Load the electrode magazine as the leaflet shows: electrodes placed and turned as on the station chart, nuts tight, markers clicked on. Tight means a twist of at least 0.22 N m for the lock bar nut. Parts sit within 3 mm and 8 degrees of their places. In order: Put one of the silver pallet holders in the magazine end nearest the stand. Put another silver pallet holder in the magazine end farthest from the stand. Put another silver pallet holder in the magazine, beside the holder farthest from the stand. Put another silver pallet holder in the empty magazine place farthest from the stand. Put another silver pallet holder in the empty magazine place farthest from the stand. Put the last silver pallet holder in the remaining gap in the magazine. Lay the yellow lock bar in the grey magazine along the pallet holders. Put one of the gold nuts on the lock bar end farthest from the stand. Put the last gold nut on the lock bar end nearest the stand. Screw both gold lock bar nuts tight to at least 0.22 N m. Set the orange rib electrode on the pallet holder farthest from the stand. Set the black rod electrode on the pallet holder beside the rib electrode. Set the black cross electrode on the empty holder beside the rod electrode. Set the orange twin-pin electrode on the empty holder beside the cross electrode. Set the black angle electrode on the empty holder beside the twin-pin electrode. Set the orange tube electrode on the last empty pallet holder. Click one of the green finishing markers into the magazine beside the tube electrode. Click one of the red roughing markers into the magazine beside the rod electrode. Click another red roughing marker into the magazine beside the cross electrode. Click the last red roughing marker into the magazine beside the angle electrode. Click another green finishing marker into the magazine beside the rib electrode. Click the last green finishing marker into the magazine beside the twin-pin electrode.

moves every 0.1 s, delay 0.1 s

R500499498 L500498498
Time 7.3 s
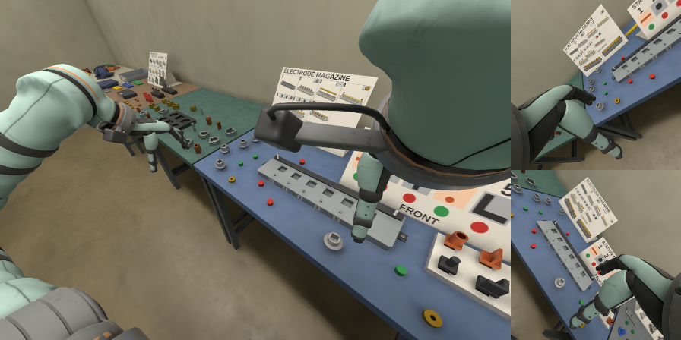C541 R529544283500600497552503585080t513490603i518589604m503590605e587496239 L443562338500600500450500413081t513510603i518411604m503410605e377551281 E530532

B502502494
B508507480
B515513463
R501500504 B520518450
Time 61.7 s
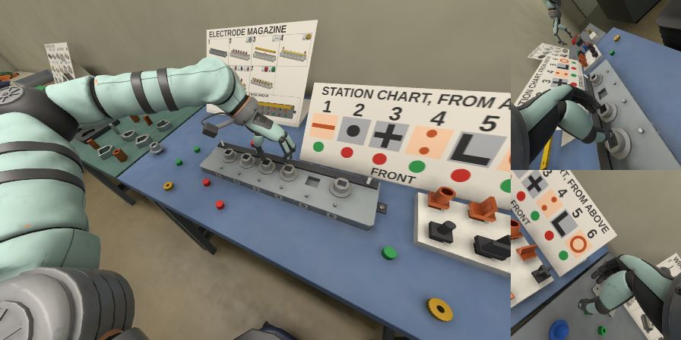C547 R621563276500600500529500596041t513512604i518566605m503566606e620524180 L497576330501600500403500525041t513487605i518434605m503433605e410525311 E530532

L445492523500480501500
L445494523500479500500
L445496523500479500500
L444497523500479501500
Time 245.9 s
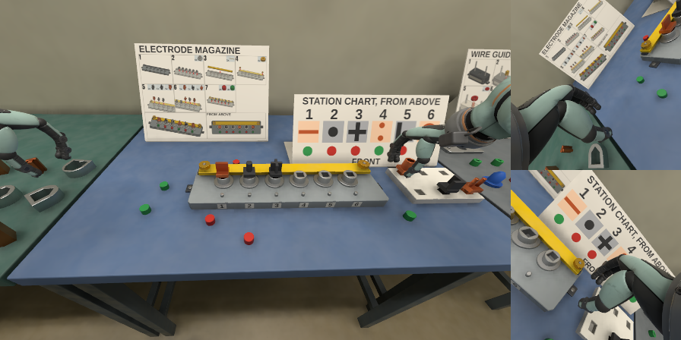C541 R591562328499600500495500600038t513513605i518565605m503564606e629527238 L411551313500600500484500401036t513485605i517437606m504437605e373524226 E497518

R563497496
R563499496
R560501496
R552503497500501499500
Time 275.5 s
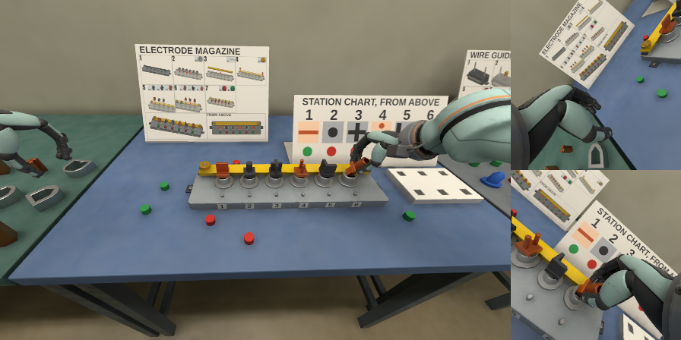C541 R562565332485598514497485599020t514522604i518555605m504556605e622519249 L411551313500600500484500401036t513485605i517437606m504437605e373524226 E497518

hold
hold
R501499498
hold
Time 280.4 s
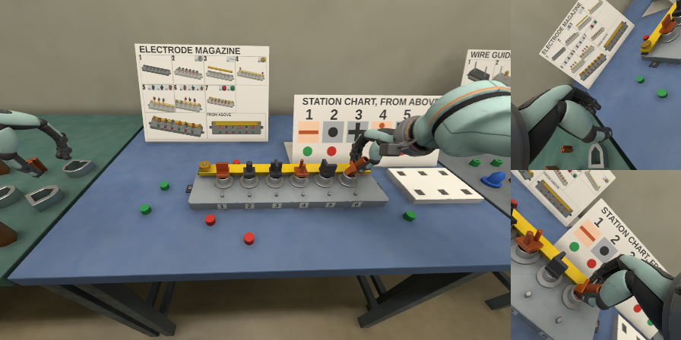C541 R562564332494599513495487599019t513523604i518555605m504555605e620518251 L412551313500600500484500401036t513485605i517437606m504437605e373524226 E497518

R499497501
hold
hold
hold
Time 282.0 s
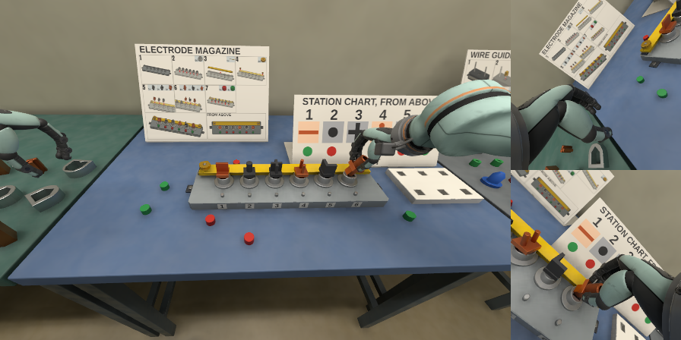C541 R562564332496599513498487599019t513523604i518555605m504555605e620518252 L411551313500600500484500401036t513485605i517437606m504437605e373524226 E497518

hold
hold
R500501499500502499500
R500503499500505499500t500517495
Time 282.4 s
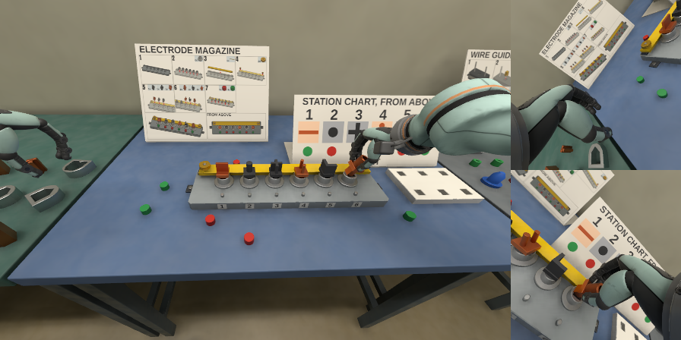C541 R562564332496599513499487599019t513523604i518555605m504555605e619518252 L412551313500600500484500401036t513485605i517437606m504437605e373524226 E497518

R501503499499504500500
R502504498499502500500
hold
R502504498498500499500
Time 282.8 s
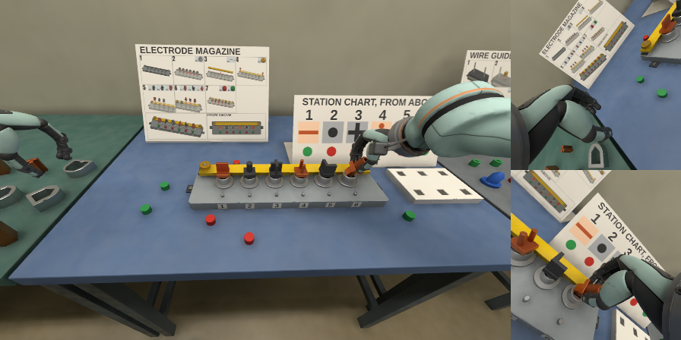C541 R562564332497599513504487599019t512523604i518555605m504555605e619518253 L412551313500600500484500401036t513485605i517437606m504437605e373524226 E497518

R501499500500500500500
R500498500
Rt503518495
hold
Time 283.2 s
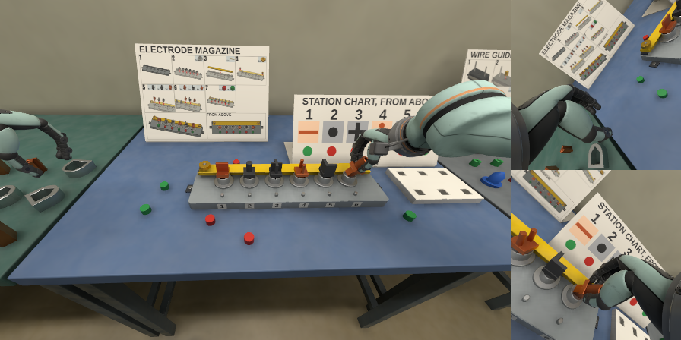C541 R562564332497599513504487599019t511523604i518555605m504555605e619518253 L412551313500600500484500401036t513485605i517437606m504437605e373524226 E497518

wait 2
R500490499t504517495
R500482497
R501490485498500500500t503516495i499490497m500491497
R502504473497500499500
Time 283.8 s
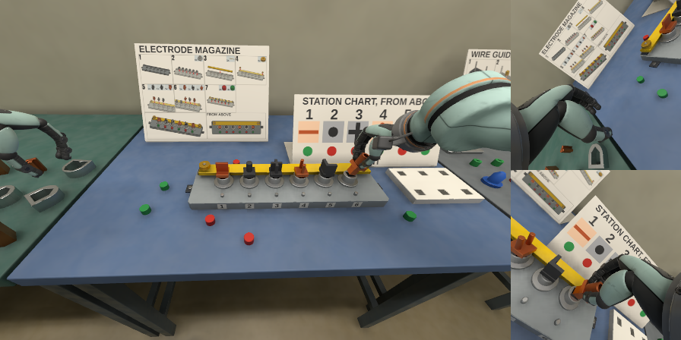C541 R562560330497599513504487599016t513525604i518553605m503555606e620517250 L412551313500600500484500401036t513485605i517437606m504437605e373524225 E497518

R502511468496500499500
R502513467496500499500
R503513468496500499500
R503514468495500499500
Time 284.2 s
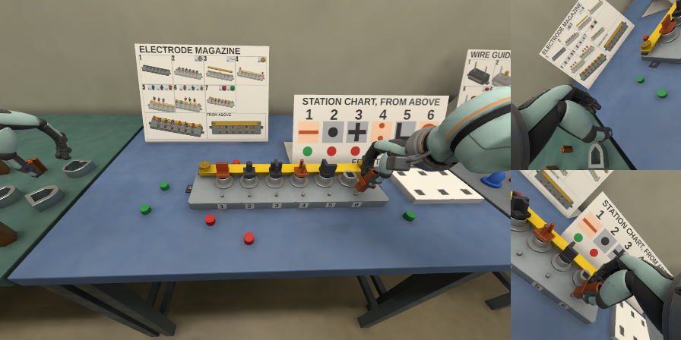C541 R563566317499600508503492600016t514525604i517552605m503554606e624519244 L411551313500600500484500401036t513485605i517437606m504437605e373524226 E497518

R502515468495500499500t500517494m500493497
R502516470496500499500
R502516475497500499500
R501514482497500500500
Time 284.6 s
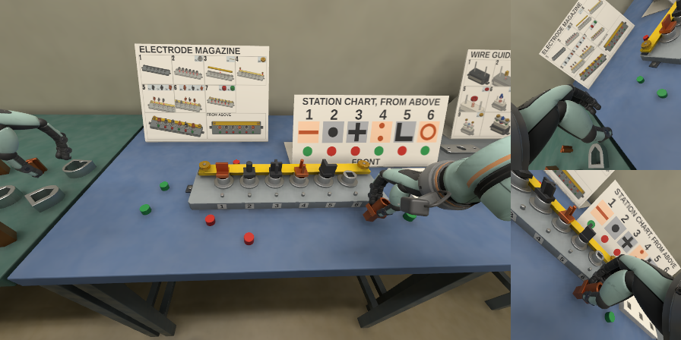C541 R564573304500600502503498600016t513525604i517552605m502555606e627522239 L411551313500600500484500401036t513485605i517437606m504437605e373524226 E497518

R500508490
hold
hold
hold
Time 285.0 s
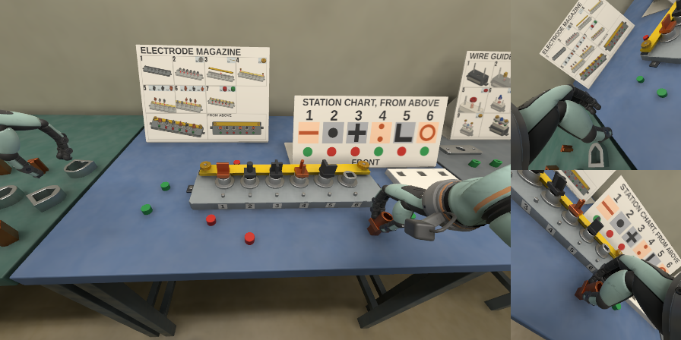C540 R564575301500600501503499600016t513525604i517552605m502555605e628523239 L412552313500600500484500401036t513485605i517437606m504437605e374524226 E497518

R502506498
R502507498
R501509499
R502511499
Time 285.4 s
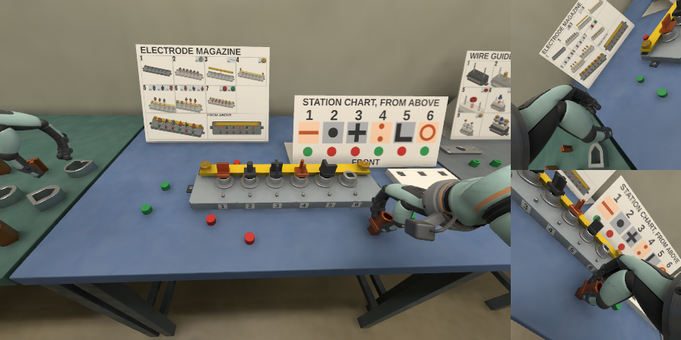C540 R564575301500600501503499600016t513525604i517552605m502555605e628523239 L412552313500600500484500401036t513485605i517437606m504437605e374524227 E497518

R503513498
R502499499499500500500t501515496i500492498m501494499
Rt500509498i500496499m501496500
hold
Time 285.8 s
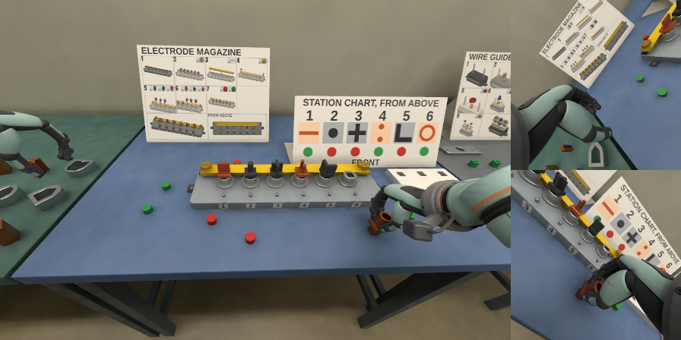C541 R564575301500600502503498600016t513525604i518552605m503555605e628522239 L412552313500600500484500401035t513485605i517437606m504437605e374524227 E497518

R501500498
Rt501511497i500495499m501495498 L500498498
hold
R501500499499500500500t501513496i499494498m500494498
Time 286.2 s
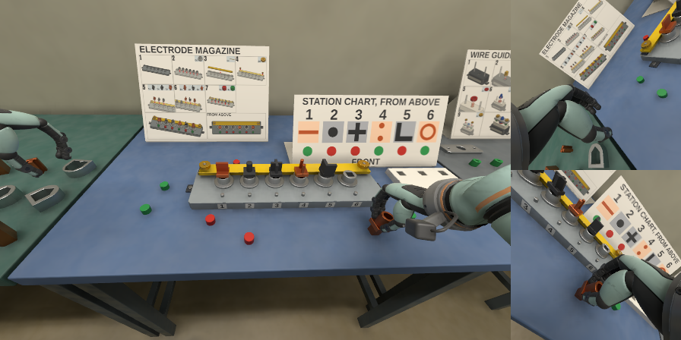C541 R564575301500600501503499600016t513524604i518552605m503555605e628522238 L411551313500600500484500401036t513485605i517437606m504437605e373524226 E497518

R500499499
R500499499500500500500t500508498i500496499m500497499
R500499499t500501500i501499500m501500500
Rt500499500i501501500m501501500
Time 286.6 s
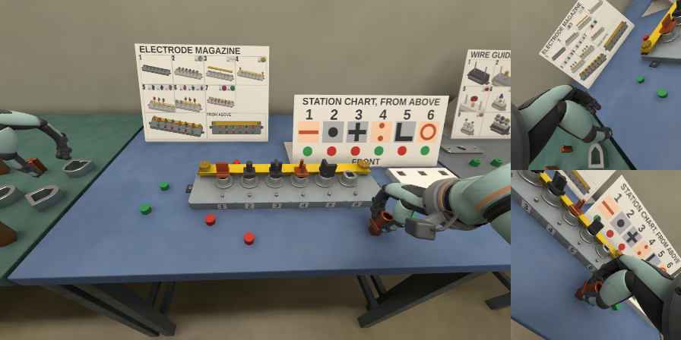C541 R564575301500600501503499600016t513524604i518552605m503555605e628522238 L411551313500600500484500401036t513485605i517437606m504437605e373524226 E497518

Rt500498500i500502500m500502500
Rt500498500i500503500m500502500
Rt500497500i500503500m500503500
Rt500492500i500508500m500507500
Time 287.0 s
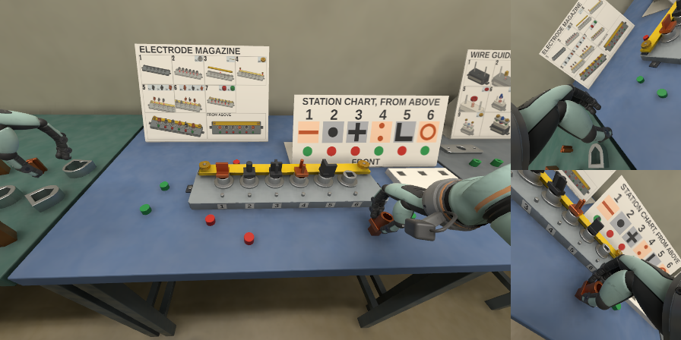C541 R564575301500600501503499600022t513521605i518555605m503557606e628522239 L411551313500600500484500401036t513485605i517437606m504437605e373524226 E497518

Rt500490500i499511501m500509500
Rt500493500
Ri500505500
hold
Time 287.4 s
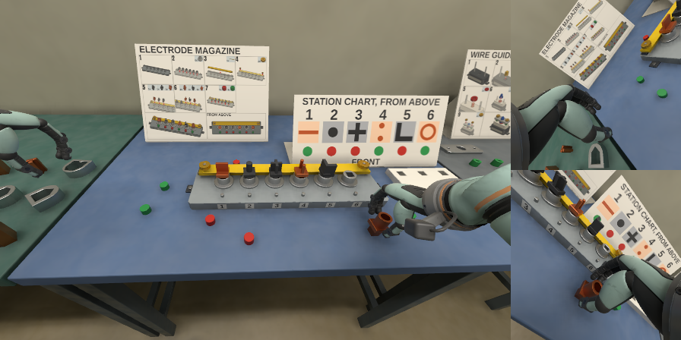C541 R564575301500600501503499600039t513513605i518564606m503565606e628522239 L411551313500600500484500401036t513485605i517437606m504437605e373524226 E497518

hold
Ri500501500
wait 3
R500495499
R500490499
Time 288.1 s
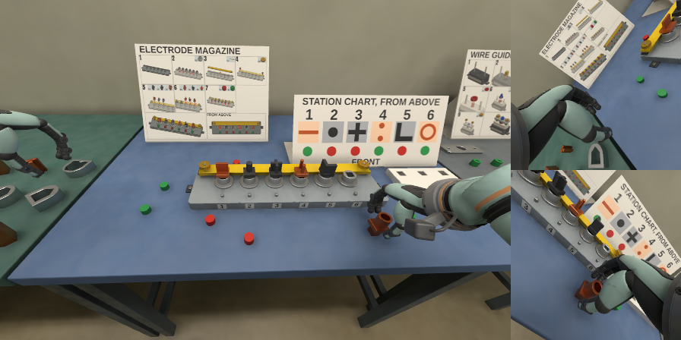C541 R564574301500600501503499600042t513512605i518567606m503567606e627522238 L411551313500600500484500401036t513485605i517437606m504437605e373524226 E497518

R501484499
R501480499
R500477499
R499475499
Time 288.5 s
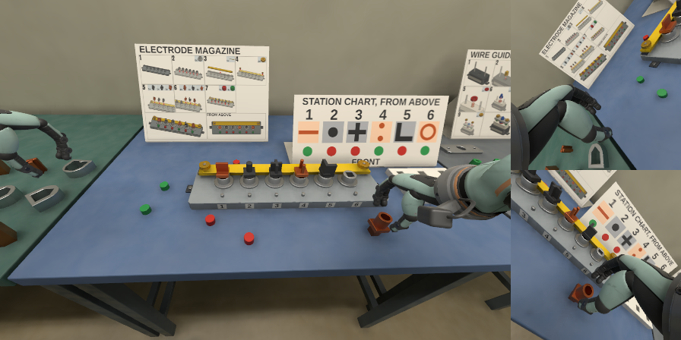C541 R564568301500600501503499600042t513512605i518567606m503567606e628522238 L411551313500600500484500401036t513485605i517437606m504437605e373524226 E497518

R500479499
R500484499
R500491499
R500496499
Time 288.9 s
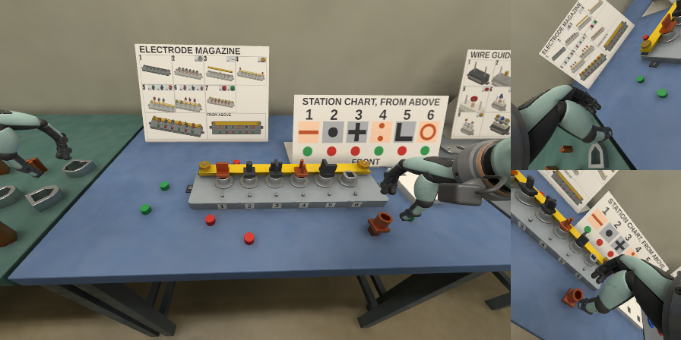C541 R564560301500600501503499600042t513512605i518567606m503567606e627520237 L411551313500600500484500401036t513485605i517437606m504437605e373524226 E497518

hold
hold
R501500499500492500500t500501500i500499500m500499500
R501501499500482500500t500505499i500497499m500498499
R501502498500473500500t500502500i500498500m500498500
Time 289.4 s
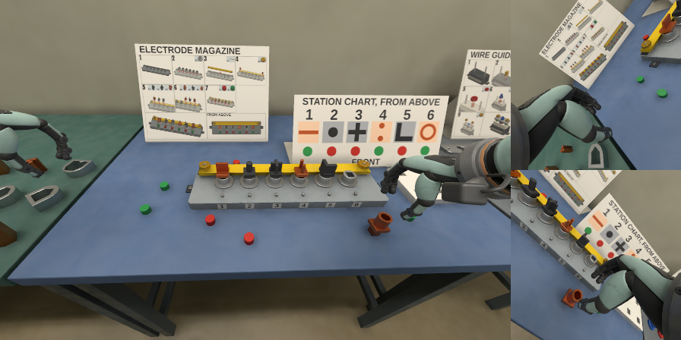C541 R564560301500600501494499600041t513512605i518566605m503566606e628521235 L411551313500600500484500401036t513485605i517437606m504437605e373524226 E497518

R501503498500466500500t500505500i500497500m500498500
R501504499500464501500t499499500i499500500m500499500
R500504499500463501500
R500504498500463500500i500501500
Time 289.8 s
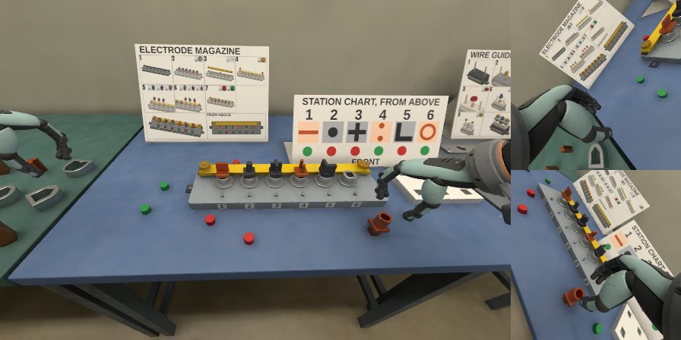C541 R564562300500600500453500588035t513516604i518564605m503564605e630524230 L411551313500600500484500401036t513485605i517437606m504437605e373524226 E497518

R501503498500462500500t500499500m500501500
R501503499500462500500
R500504499500463500500
R500504499500464500500e492493521
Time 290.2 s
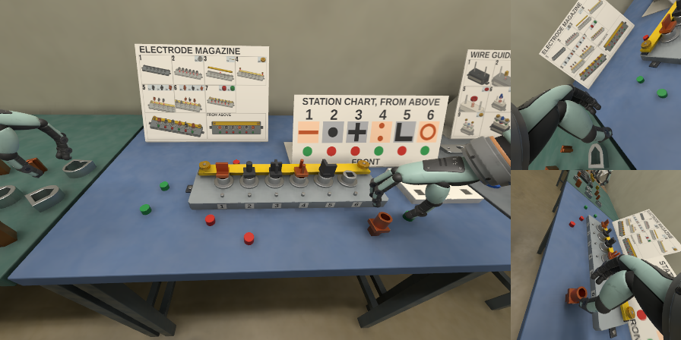C541 R564564300500600500409500542038t513514604i518564605m503565605e629524235 L411551313500600500484500401036t513485605i517437606m504437605e373524226 E497518

R500503498500467500500
R500501498500474499500
R500501498500482499500e495502516
R500500499500491500500
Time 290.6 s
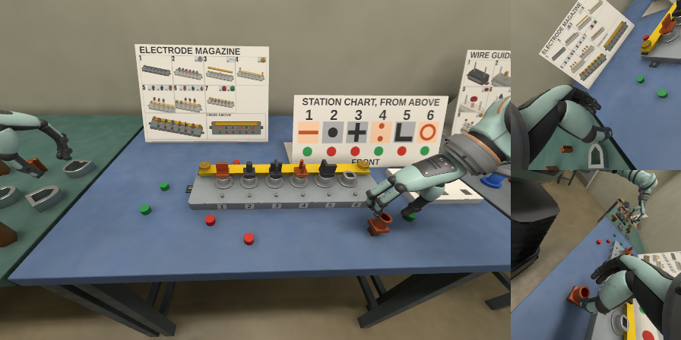C541 R564566300500600500400500499038t513514604i518564605m503565605e626523242 L411551313500600500484500401036t513485605i517437606m504437605e373524226 E497518

hold
hold
hold
R500508499
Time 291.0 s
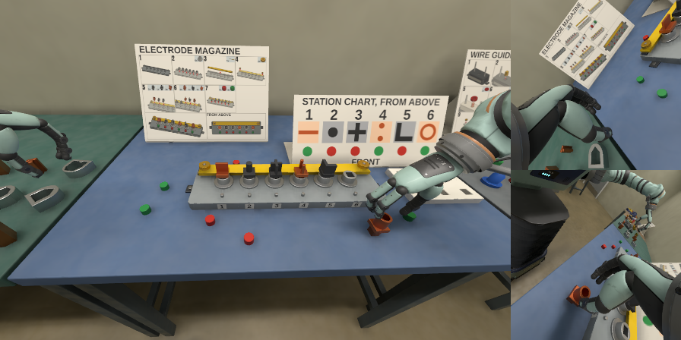C541 R564566300500600500400500494038t513514604i518564605m503565605e626523242 L411551313500600500484500401036t513485605i517437606m504437605e373524226 E497518

R500517499
R500520499
R500518499t500503500i500497500m500497500
R500513499t500505500i500495500m500495500
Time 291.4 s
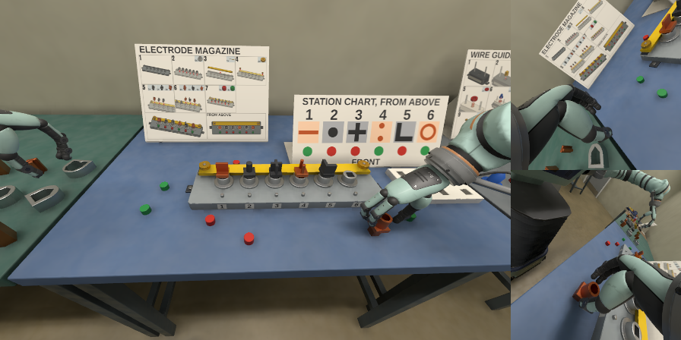C541 R564575300500600499400500494037t513514604i518564605m503564605e627524243 L411551313500600500484500401036t513485605i517437606m504437605e373524226 E497518

R500507499i500495500m500495500
R500502499501501500500t500504500i500495500m500495500
R500500499t500504500i500495500m500495500
Rt500504500i500495500m500495500
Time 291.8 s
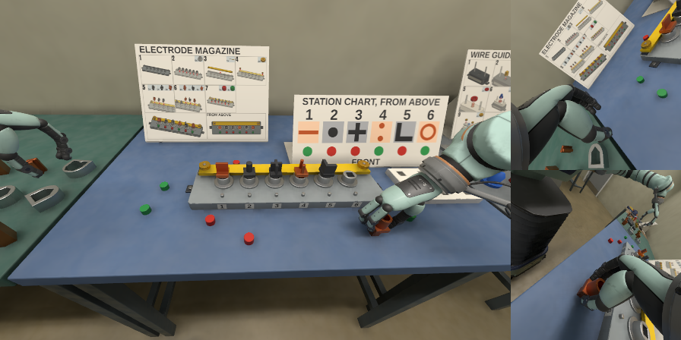C541 R564577300500600500400500495027t513519604i518558605m504559605e627525243 L411551313500600500484500401036t513485605i517437606m504437605e373524226 E497518

Rt500499500i500499500m500499500
Rt501507499i500496499m500498499
Rt501514496i500492497m500496498
Rt502519495i499490497m500495498
Rt501517495i499490497m500495498
R500495499t501517495i499489497m500494498
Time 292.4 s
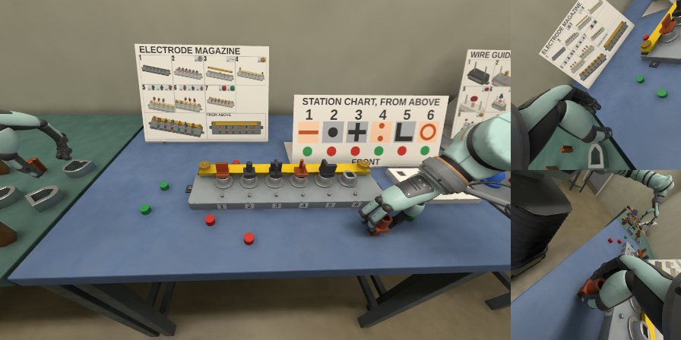C541 R564577300500600500400500495023t513521604i517556605m503557605e627525243 L411551313500600500484500401036t513485605i517437606m504437605e373524226 E497518

R500492499
R500488499
R500486499
R500485499
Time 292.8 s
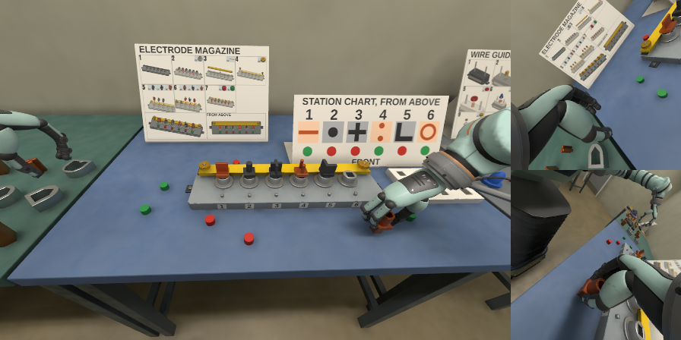C541 R564573300500600500400500495023t513521604i517556605m503557605e627524242 L411551313500600500484500401036t513485605i517437606m504437605e373524226 E497518

R500487499
R500492499
R500496499
hold
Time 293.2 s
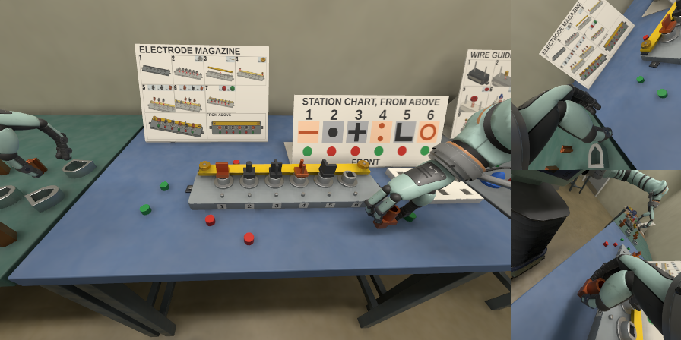C541 R564570300500600500400500495023t513521604i517556605m503557605e627524242 L411551313500600500484500401036t513485605i517437606m504437605e373524226 E497518

hold
R500496504499507501500
R499494511498516501500
R499492517498526502500
R499490522498533504500
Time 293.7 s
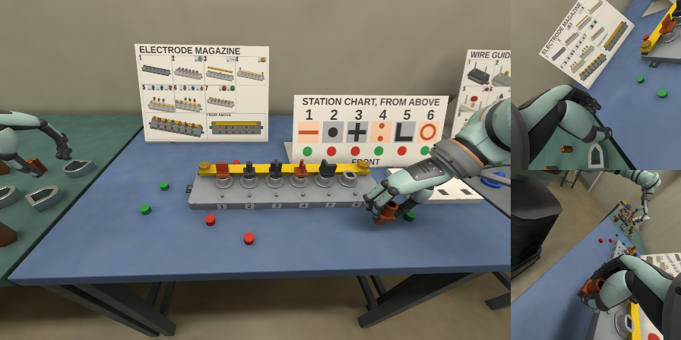C541 R564569303499600498401499512023t513521604i517556605m503557605e627524242 L411551313500600500484500401036t513485605i517437606m504437605e373524226 E497518

R499489524499535505500
R499490524500536504500
R499490524500536504500
R498491523501536505500
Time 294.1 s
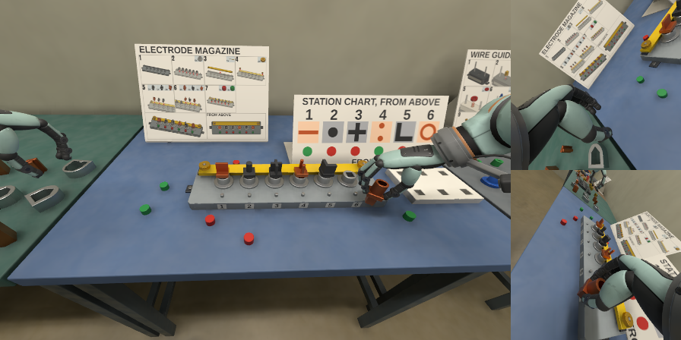C541 R563566313492600498417495555023t513521604i517556605m503557605e627524241 L411551313500600500484500401036t513485605i517437606m504437605e373524226 E497518

R498492523502536505500e495493506
R498492523502536505500
R498494522503534504500
R498497520503532504500
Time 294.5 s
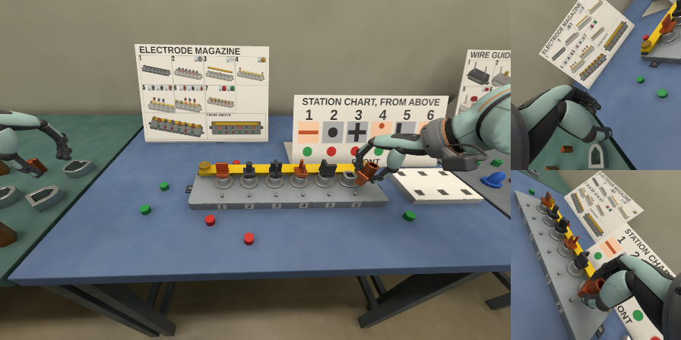C541 R562563326485599506464489593023t513521604i517556605m503557605e624521245 L411551313500600500484500401036t513485605i517437606m504437605e373524226 E497518

R499500515503525503500
R499503510503517501500
R500502504
R500499500501502500500
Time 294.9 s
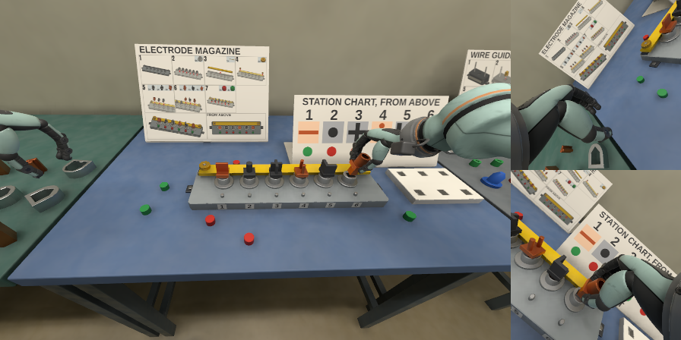C541 R561564332485598514496485599023t513521604i517556605m503557605e622520249 L411551313500600500484500401036t513485605i517437606m504437605e373524226 E497518

hold
hold
R501499499
R501501499500501500500
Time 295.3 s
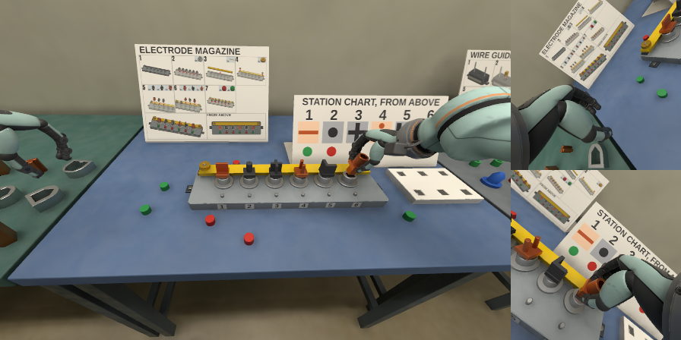C541 R561564332485598515497485599023t513521604i517556605m503557605e622520249 L411551313500600500484500401036t513485605i517437606m504437605e373524226 E497518

R500502499
R501501498
R502499497499500500500t500517496
R502499497499500499500
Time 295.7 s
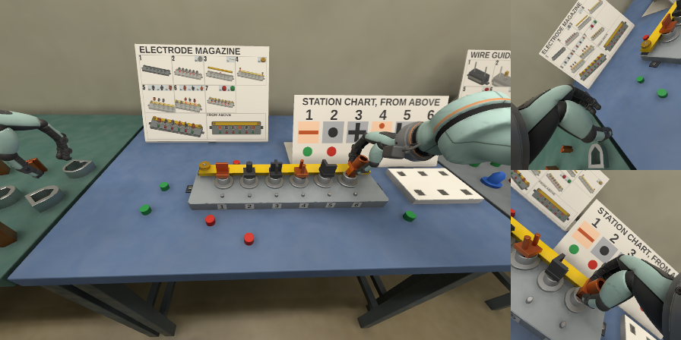C541 R562566332485598514498485599023t513521604i517556605m503557605e622520249 L411551313500600500484500401036t513485605i517437606m504437605e373524226 E497518

R501499498499500498500
R499500500496500496500
R498500501494500494500
R497501502494500494500
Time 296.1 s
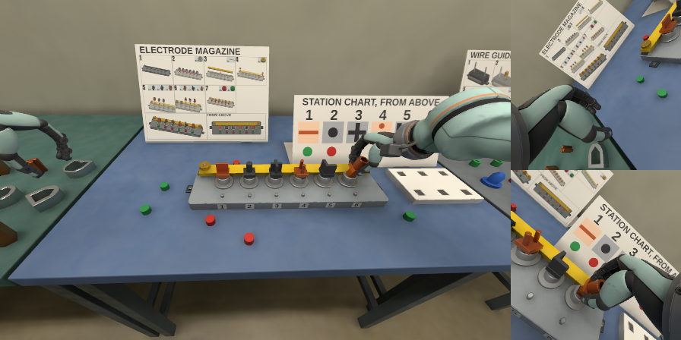C541 R562566332489599510497490599023t512521605i517556605m503557605e621520251 L411551313500600500484500401036t513485605i517437606m504437605e373524226 E497518

R497502502494500494500
R497503501495500494500
R498504501496500495500
R499503501498500497500
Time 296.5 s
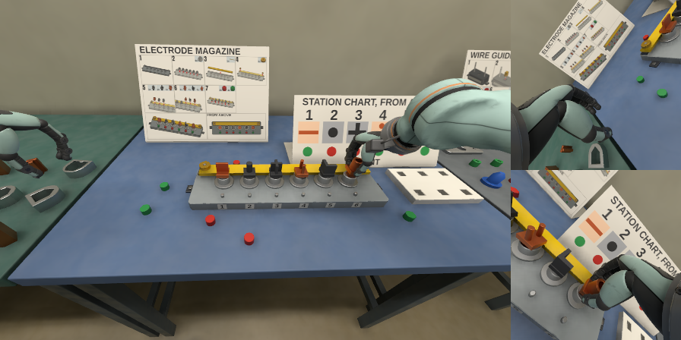C541 R561568333499600501496499600023t512521605i517556605m503557605e616517257 L411552313500600500484500401036t513485605i517437606m504437605e373524226 E497518

R500503499
R500503499
hold
hold
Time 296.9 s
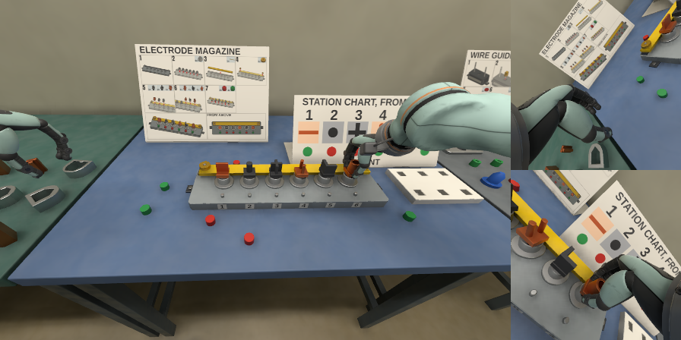C541 R561570333500600500496500600023t512521605i517556605m503557605e616518258 L411551313500600500484500401036t513485605i517437606m504437605e373524226 E497518

hold
R500499499t501511497i500493498m500496499
R500497499t500503500i500498500m500499500
Rt500499500i500501500m500501500
Rt500499500i500502500m500502500
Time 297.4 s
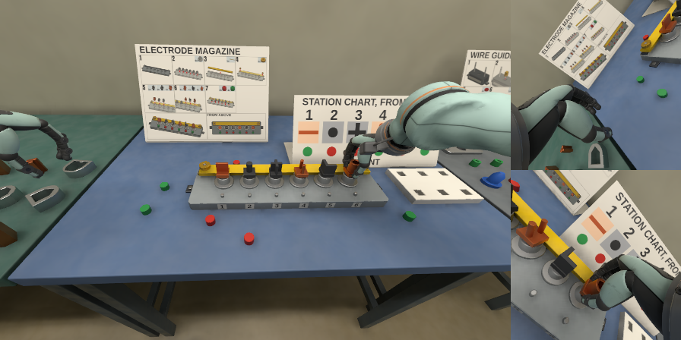C541 R560570333500600500496500600026t512519605i517557605m503558605e616518258 L411552313500600500484500401036t513485605i517437606m504437605e373524226 E497518

Rt500499500i500502500m500502500
R501495499t500498500i500502500m500503500
R501486499t500494500i500506500m500506500
R501476498t501499500i500502500m500501500e497491498
R506472494500496500500i500501500m501500500
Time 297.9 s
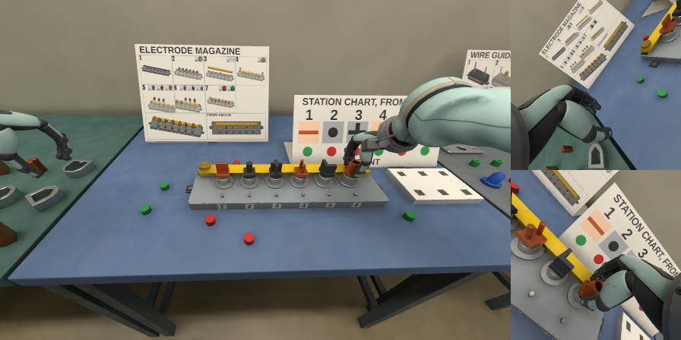C541 R561567333500600500496500600032t512516605i517560605m503561605e616517257 L411551313500600500484500401036t513485605i517437606m504437605e373524226 E497518

R513474488500490500500m500499500
R524487478500481500500
R534502470499472500500
R539514466499469500500
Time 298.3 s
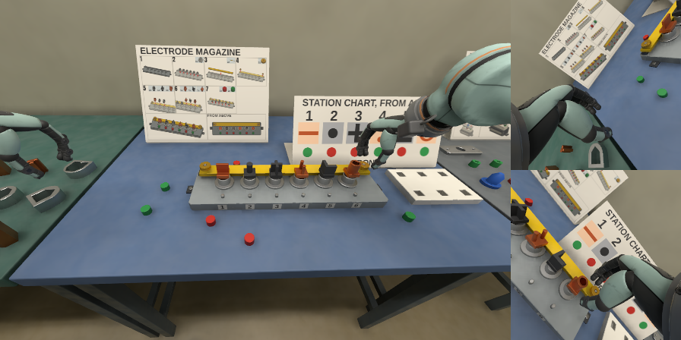C540 R568559326500600500475500597032t512517605i517561605m503562605e625520244 L411552313500600500484500401036t513485605i517437606m504437605e373524226 E497518

R539522467500469500500
R534526470500472500500
R528527474499477500500
R519524482499484500500
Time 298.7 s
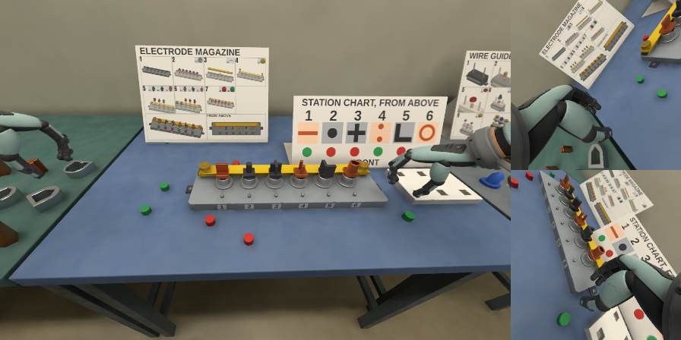C540 R583569313500600501436499577032t512517605i517561605m503562605e631526229 L411552313500600500484500401036t513485605i517437606m504437605e373524226 E497518

R511519490499491500500
R505510495499496500500
hold
hold
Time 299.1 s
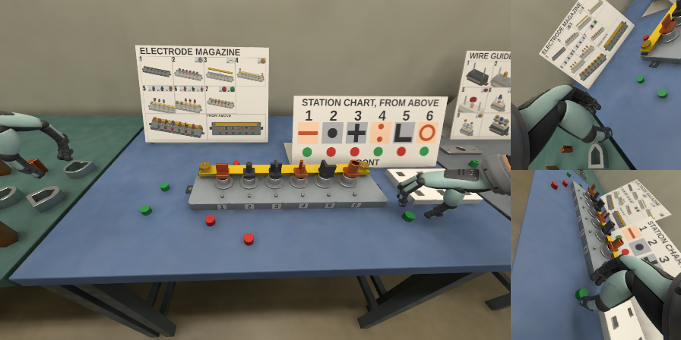C540 R588576309500600500427500568032t512517605i517561605m503562605e632527226 L411552313500600500484500401036t513485605i517437606m504437605e373524226 E497518

hold
R500504499
R500509499t500504500i500497500m500497500
R500510500t500506500i500495500m500495500
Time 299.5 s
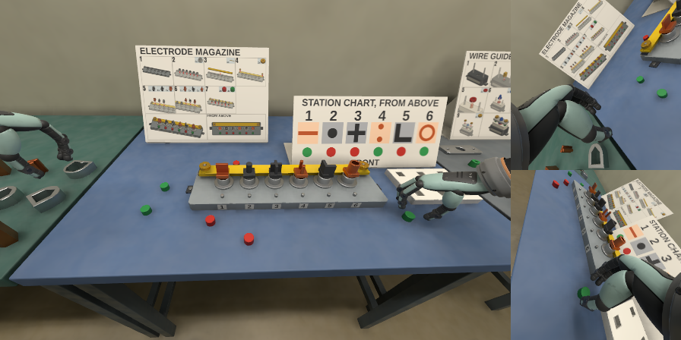C540 R588578309500600500427500568030t513518605i517561605m503561605e632527227 L411552313500600500484500401036t513485605i517437606m504437605e373524226 E497518

R500509499t500506500i500495500m500495500
R500507499t500506500i500495500m500494500
R500504499t500505500i500495500m500494500
Rt500505500i500495500m500494500
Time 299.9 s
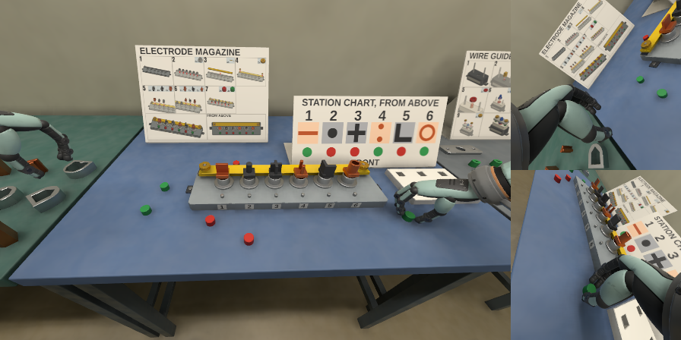C540 R588582310500600500427500569018t513524605i517555605m503555606e632528227 L411552313500600500484500401036t513485605i517437606m504437605e373524226 E497518

Ri500494500m500499500
Rt500503499i500498499m501498499
Rt501508497i500497498m501497498
Rt501511496i500495498m500496498
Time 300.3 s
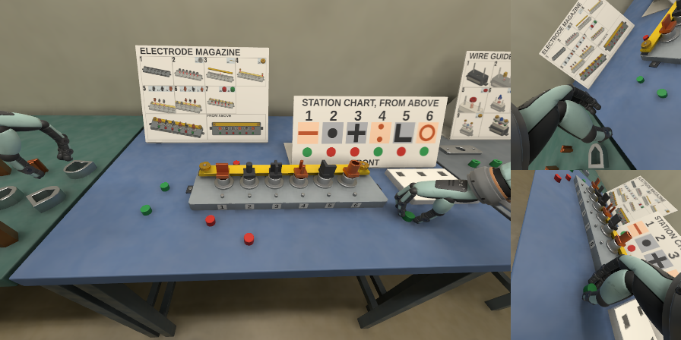C540 R588582310500600500427500569015t513525605i518552605m503553606e632528227 L411552313500600500484500401036t513485605i517437606m504437605e373524226 E497518

Rt501509497i500496499m500497499
Rt500508498
hold
R499496499
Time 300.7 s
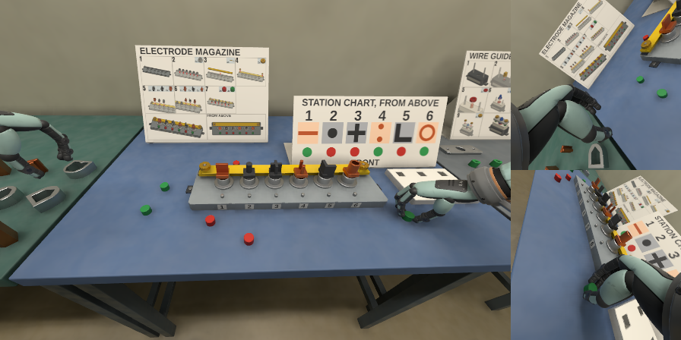C540 R588582310500600500427500569013t513527604i518553605m503553606e632528227 L411552313500600500484500401036t513485605i517437606m504437605e373524226 E497518

R496486501500498500500
R490476503500495500500
R474472510501489500500
R459474516500483500500
